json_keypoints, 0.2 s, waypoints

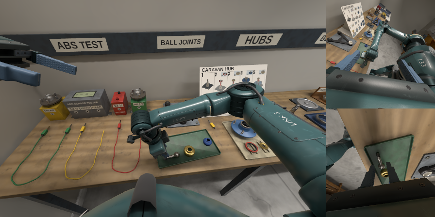R 363 -47 77, 5 -35 -93, 99 10 1, 32. L 354 174 438, -5 -91 -40, -95 -8 30, 110. Base. Camera 113 -10 538, 74 -9 -66, -12 -99 0
{"right": {"points": [357.7, -4.7, 188.7, 337.5, -49.9, 76.4, 389.1, -44.4, 76.9]}, "left": {"points": [359.8, 283.4, 486.4, 291.7, 168.7, 457.2, 415.5, 178.7, 418.7]}, "base": [0.0, 0.0, 0.000]}

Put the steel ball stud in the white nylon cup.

{"right": {"points": [352.0, 0.2, 186.9, 332.7, -47.4, 75.4, 384.0, -39.6, 75.3]}, "left": {"points": [360.0, 283.3, 486.5, 292.0, 168.6, 457.3, 415.8, 178.7, 418.8]}, "base": [-0.1, 0.0, 0.000]}
